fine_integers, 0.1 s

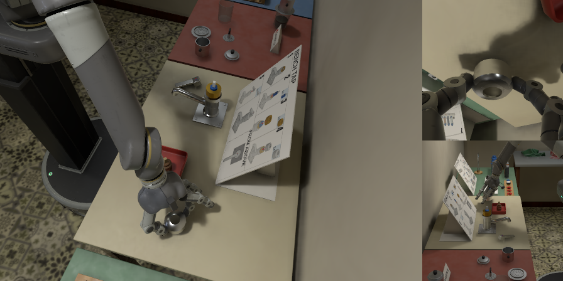R 604 -392 47, 30 -18 -94, 59 81 3, 52, tips 0 -39 175, 30 103 172, 0 36 177, -30 102 173. Camera 695 -588 786, -7 54 -84, 97 24 8
60393,-39178,4665,8726,26538,-1183,5196,0,-3910,17545,3034,10270,17168,0,3616,17727,-3034,10160,17270

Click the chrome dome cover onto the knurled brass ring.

60473,-36934,8450,8492,26609,-1139,3749,0,-1079,16675,3034,9771,17467,0,-401,16231,-3034,9460,17670
